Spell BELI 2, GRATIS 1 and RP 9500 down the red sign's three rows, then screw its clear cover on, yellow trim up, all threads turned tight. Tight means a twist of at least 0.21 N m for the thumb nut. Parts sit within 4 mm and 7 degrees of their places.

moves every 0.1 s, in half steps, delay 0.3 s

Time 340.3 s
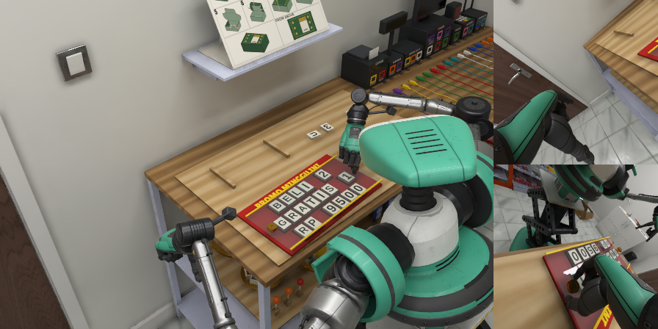C538 R577753561500600500475500403018t515524624i516570625m506543574r490540566l479539560e655702551 L452729445500600500564500423072t515512623i515394624m506456574r490460566l479461560e498712355

Rt504536483i507464482m500500497r500500497l501500497
Rt502536483i507463482m500500497
Rm500500497r500500497
Ri506465482m500500497r500500497l500500498
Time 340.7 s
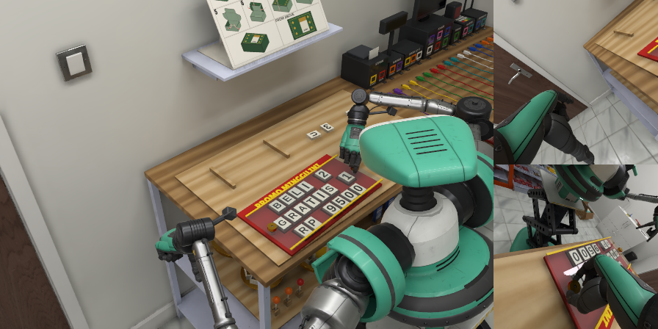C538 R578753561500600500475500403008t517531623i516564624m507543571r490540563l479539557e655702551 L453729445500600500564500423072t515512623i515394624m506456574r490460566l479461560e498712355

Rm500500497l500500498
Rt501528489i504473488
Rt500510497i501490497m500500501r500500501l500500501
Rt500499500i501500500m500500502
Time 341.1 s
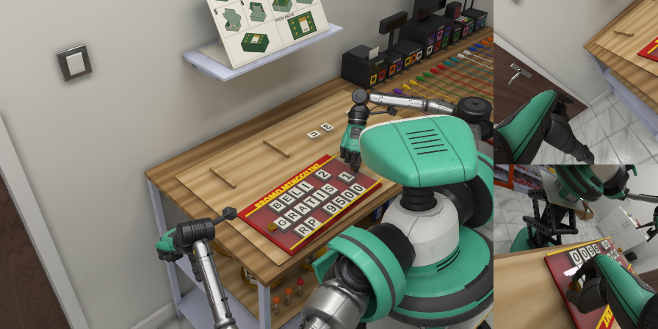C538 R578753561500600500475500403007t517531623i516564624m507543566r490540559l479539553e655702551 L453729445500600500564500423072t515512623i515394624m506456574r490460566l479461560e498712355

Rt500499500i501501500
Rt499499500i500501500
Rt499498500i500501500
Ri500502500
Rt499498500
